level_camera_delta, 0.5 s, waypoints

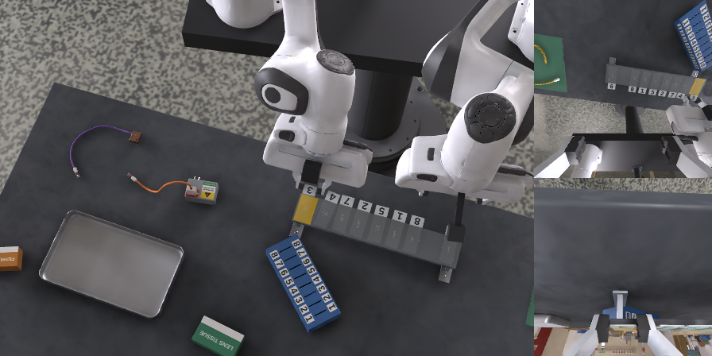R 48 1524 625, -14 87 -48, 96 0 -28, 28. L 277 1305 518, 0 100 0, -99 0 16, 80. Camera 1573, -2 92 39, 100 3 0

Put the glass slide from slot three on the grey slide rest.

R507458524 L500500500
